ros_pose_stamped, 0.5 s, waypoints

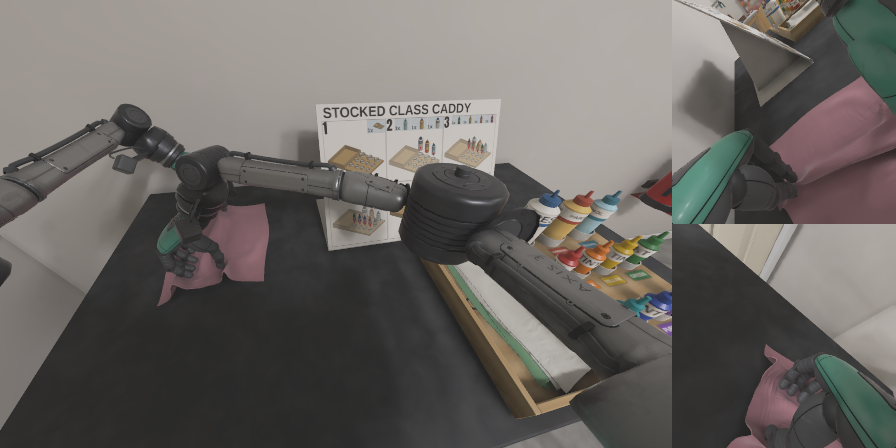R 480 195 19, 2 -15 -99, -7 99 -15, 45, tips 15 19 124, 21 79 125, 5 78 125, -13 75 121, -28 77 109. L 658 195 35, 1 -1 -100, -6 100 -1, 0, tips 15 -39 126, 23 -52 126, 4 -51 126, -12 -47 122, -28 -49 109. Base. Head -9 31. Camera 183 -14 399, 71 -13 -69, -15 -99 3
right_pose: {position: {x: 0.4801, y: 0.1947, z: 0.0193}, orientation: {x: -0.034, y: 0.997, z: -0.075, w: 0.006}}
right_gripper: {position: 0.0446}
right_thumb: {thumb_x: 0.0151, thumb_y: 0.0188, thumb_z: 0.1244}
right_index: {index_x: 0.0209, index_y: 0.0790, index_z: 0.1249}
right_middle: {middle_x: 0.0047, middle_y: 0.0779, middle_z: 0.1252}
right_ring: {ring_x: -0.0128, ring_y: 0.0749, ring_z: 0.1214}
right_little: {little_x: -0.0279, little_y: 0.0769, little_z: 0.1091}
left_pose: {position: {x: 0.6579, y: 0.1948, z: 0.0346}, orientation: {x: -0.031, y: 0.999, z: -0.007, w: 0.003}}
left_gripper: {position: 0.0000}
left_thumb: {thumb_x: 0.0151, thumb_y: -0.0389, thumb_z: 0.1260}
left_index: {index_x: 0.0227, index_y: -0.0518, index_z: 0.1261}
left_middle: {middle_x: 0.0040, middle_y: -0.0511, middle_z: 0.1261}
left_ring: {ring_x: -0.0124, ring_y: -0.0468, ring_z: 0.1218}
left_little: {little_x: -0.0277, little_y: -0.0491, little_z: 0.1092}
base: {forward: 0.0000, left: 0.0000, turn_left: 0.000}
head: {pan: -0.152, tilt: 0.549}

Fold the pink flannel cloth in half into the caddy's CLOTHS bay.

right_pose: {position: {x: 0.4796, y: 0.1975, z: 0.0184}, orientation: {x: -0.034, y: 0.997, z: -0.076, w: 0.005}}
right_gripper: {position: 0.0347}
right_thumb: {thumb_x: 0.0149, thumb_y: 0.0192, thumb_z: 0.1246}
right_index: {index_x: 0.0209, index_y: 0.0748, index_z: 0.1259}
right_middle: {middle_x: 0.0039, middle_y: 0.0750, middle_z: 0.1254}
right_ring: {ring_x: -0.0128, ring_y: 0.0759, ring_z: 0.1214}
right_little: {little_x: -0.0279, little_y: 0.0771, little_z: 0.1091}
left_pose: {position: {x: 0.6581, y: 0.1951, z: 0.0345}, orientation: {x: -0.031, y: 0.999, z: -0.007, w: 0.003}}
left_thumb: {thumb_x: 0.0173, thumb_y: -0.0631, thumb_z: 0.1172}
left_index: {index_x: 0.0204, index_y: -0.0400, index_z: 0.1217}
left_middle: {middle_x: 0.0046, middle_y: -0.0441, middle_z: 0.1225}
left_ring: {ring_x: -0.0124, ring_y: -0.0474, ring_z: 0.1217}
left_little: {little_x: -0.0280, little_y: -0.0485, little_z: 0.1093}
